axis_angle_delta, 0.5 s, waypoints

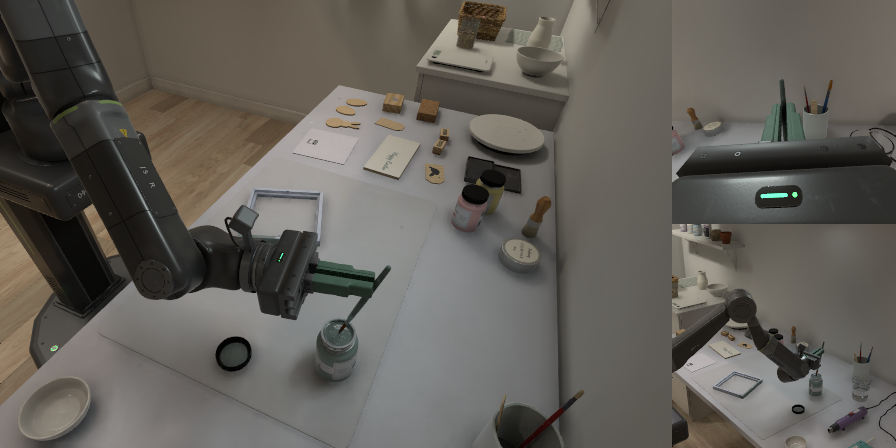R 805 -168 209, 98 18 6, 18 -98 0, 7. Camera 873 -482 590, -25 70 -67, 92 38 5

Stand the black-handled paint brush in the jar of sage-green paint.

position: -1.4 -0.3 -7.1; rotation: 0.28 -0.96 0.02 0.5; gripper: 0.0
